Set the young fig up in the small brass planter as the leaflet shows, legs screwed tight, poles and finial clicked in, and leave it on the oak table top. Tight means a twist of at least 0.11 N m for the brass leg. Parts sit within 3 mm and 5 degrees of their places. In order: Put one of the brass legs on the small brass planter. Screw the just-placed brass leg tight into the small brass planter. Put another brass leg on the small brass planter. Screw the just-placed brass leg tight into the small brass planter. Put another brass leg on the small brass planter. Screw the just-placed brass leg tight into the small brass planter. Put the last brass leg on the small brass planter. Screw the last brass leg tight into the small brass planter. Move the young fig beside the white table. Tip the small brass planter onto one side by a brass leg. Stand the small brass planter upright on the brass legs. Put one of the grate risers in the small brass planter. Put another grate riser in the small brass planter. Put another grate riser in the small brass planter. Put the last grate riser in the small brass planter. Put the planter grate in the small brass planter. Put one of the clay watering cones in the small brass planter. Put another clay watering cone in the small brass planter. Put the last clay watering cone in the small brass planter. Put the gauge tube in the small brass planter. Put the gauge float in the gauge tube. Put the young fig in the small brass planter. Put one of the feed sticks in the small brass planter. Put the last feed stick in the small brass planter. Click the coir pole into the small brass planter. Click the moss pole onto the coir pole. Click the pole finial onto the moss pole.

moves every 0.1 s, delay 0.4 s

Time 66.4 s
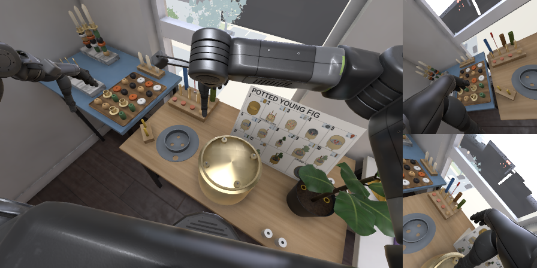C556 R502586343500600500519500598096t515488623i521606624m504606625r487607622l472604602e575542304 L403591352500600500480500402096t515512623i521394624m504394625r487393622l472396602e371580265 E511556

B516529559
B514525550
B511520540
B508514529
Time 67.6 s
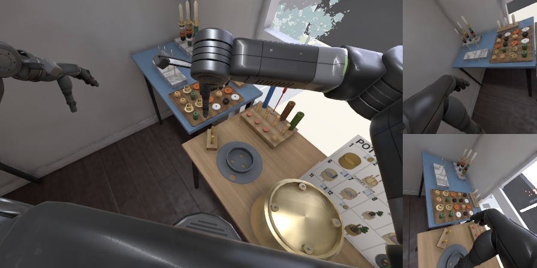C556 R502586343500600500520500598096t515488623i521606624m504606625r487607622l472604602e576542305 L403590352500600500480500402096t515512623i521394624m504394625r487393622l472396602e371580266 E511556

R502509499e497536502 L502508499e501512501
R502519499e494556502 L502517499e502521501
R501525499e491563501 L502524500e502526500
R501525500e489561500 L501525500e502527500
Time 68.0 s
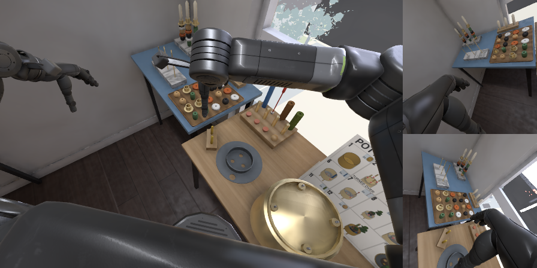C556 R502586343500600500519500598096t515488623i521606624m504606625r487607622l472604602e576543305 L403590352500600500480500402096t515512623i521394624m504394625r487393622l472396602e371580266 E511556

R501523500e488558500 L500523499e502527501
R501517499e486552500 L500516499e501524503
Re485541499 Le500515503
hold
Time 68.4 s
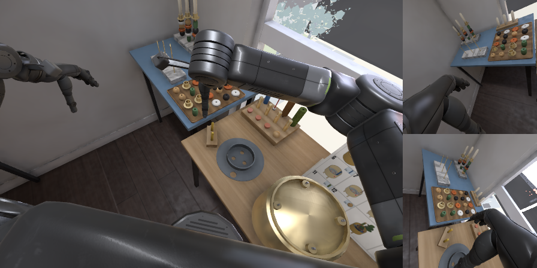C557 R502587342500600500519500598096t515488623i521606624m504606625r487607622l472604602e573559304 L403592351500600500480500402096t515512623i521394624m504394625r487393622l472396602e372582265 E511556

R501498499e494507499 L501497499
hold
hold
hold
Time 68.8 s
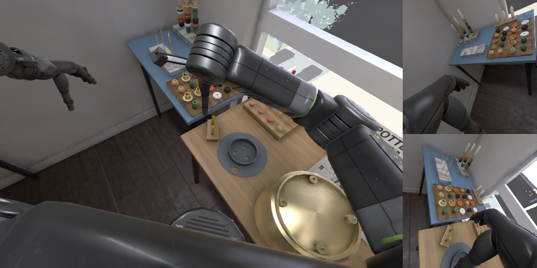C558 R502585340500600500519500598096t515488623i521606624m504606625r487607622l472604602e568569302 L402589349500600500480500402096t515512623i521394624m504394625r487393622l472396602e372581264 E511556

E495500
E478499
E449497
E415495
E385493
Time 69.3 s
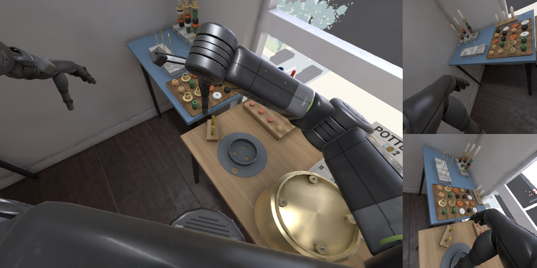C558 R501585340500600500519500598096t515488623i521606624m504606625r487607622l472604602e567570302 L402589349500600500481500402096t515512623i521394624m504394625r487393622l472396602e372581264 E511556

E363492
E353491
E355491
E369492
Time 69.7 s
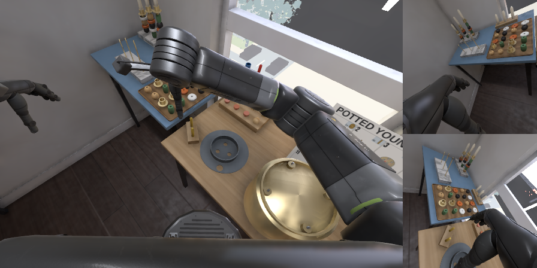C557 R469585337500600500489500599096t515488623i521606624m504606625r487607622l472604602e543570320 L372590315500600500511500401096t515512623i521394624m504394625r487393622l472396602e368582225 E493555

E392493
E426496
hold
hold
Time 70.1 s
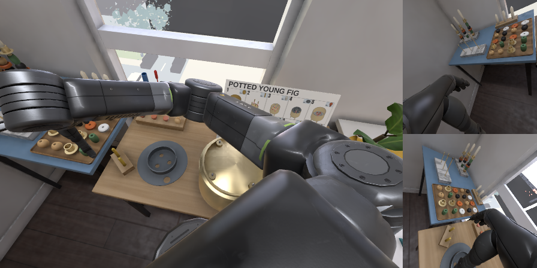C554 R413586300500600500433500574096t515488623i521606624m504606625r487607622l472604602e483571330 L347591226500600500567500426096t515512623i521394624m504394625r487393622l472396602e396583151 E458553

hold
hold
hold
hold
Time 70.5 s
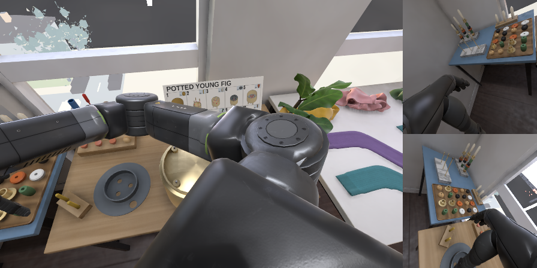C553 R398587277500600500417500555096t515488623i521606624m504606625r487607622l472604602e459572323 L353591188500600500583500445096t515512623i521394624m504394625r487393622l472396602e419583128 E443552

hold
Lt504498501i500498499
Lt531479502i501490496m500493499r500498499
Lt555449491i503474485m500482496r499488496l498496498
Lt552423470i505467478m500469490r497480491l494491493
Lt517414455i504474478m500469485r496469480l491485487
Lt488436462i503484484m501475482r496477483l491485485
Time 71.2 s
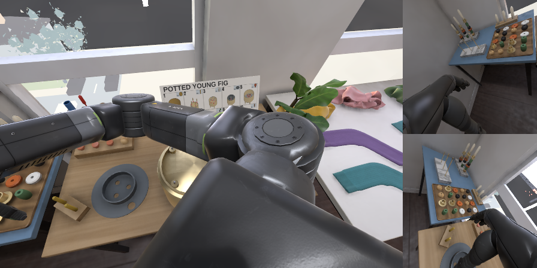C553 R398587276500600500416500555096t515488623i521606624m504606625r487607622l472604602e459572323 L353591188500600500584500445096t526507625i521393624m504392625r487393621l472396602e420583128 E443552

Lt479466480i501494493m501486488r498487489l494490489
Lt486488494i501497496m500493493r499494494
Lt492495498i500499499m500497497l498497496
Li500497496 B501502498
